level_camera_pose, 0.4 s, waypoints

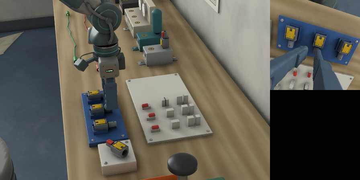R -96 629 1000, -1 100 0, -17 0 99, 21. Base. Camera 681, -2 51 86, 100 5 0
R476657500499600500483500599021 B500500500

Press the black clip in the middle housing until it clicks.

R474659500
